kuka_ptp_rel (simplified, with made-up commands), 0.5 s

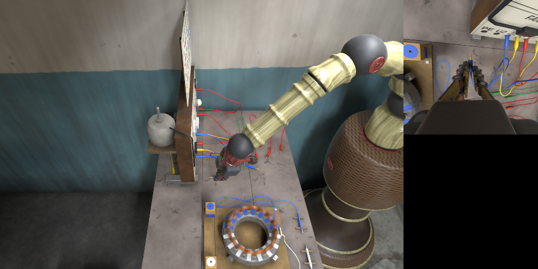R joints -20 31 30 69 -26 46 30, 728 164 88, 21 -26 -94, 10 -95 29, 10. Torso joints 229. Base. Camera 764 782 984, 3 -68 -73, -100 -1 -3

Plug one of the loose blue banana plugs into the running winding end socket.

PTP_REL {A1 5.25, A2 3.97, A3 -1.86, A4 -4.23, A5 0.34, A6 1.62, A7 -2.40}
GRIP(0.0)
